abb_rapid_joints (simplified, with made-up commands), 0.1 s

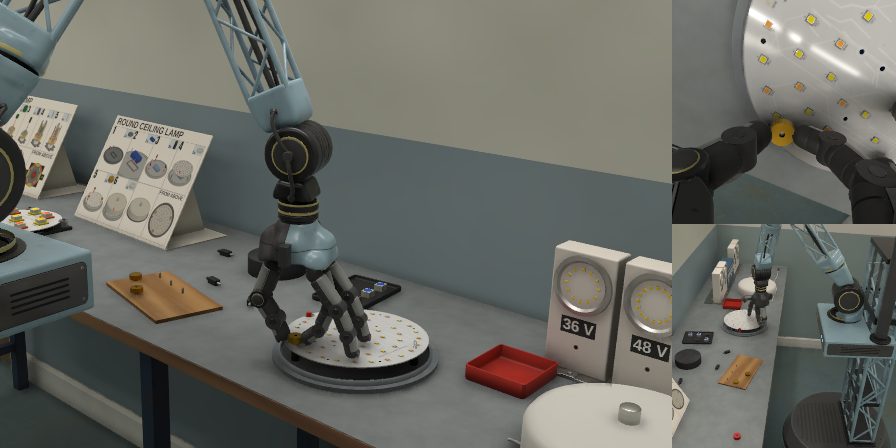R joints 3 31 -31 134 42 24 0, 459 -227 60, 0 0 -100, 36 -93 0, 17, tips 0 -23 176, 30 98 175, 0 18 177, -30 96 176. Torso joints 449. Camera -480 -1001 570, 77 58 -27, 61 -80 2
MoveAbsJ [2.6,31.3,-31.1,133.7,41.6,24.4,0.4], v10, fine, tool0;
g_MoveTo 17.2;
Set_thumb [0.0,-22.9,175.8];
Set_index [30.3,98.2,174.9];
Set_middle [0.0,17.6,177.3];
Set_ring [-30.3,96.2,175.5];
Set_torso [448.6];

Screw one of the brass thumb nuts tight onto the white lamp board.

MoveAbsJ [-2.6,33.2,-37.1,133.8,48.3,26.7,20.9], v300, fine, tool0;
g_MoveTo 2.2;
Set_thumb [0.0,-11.3,172.0];
Set_index [30.3,94.7,176.1];
Set_middle [0.0,2.4,171.7];
Set_ring [-30.3,94.9,176.3];
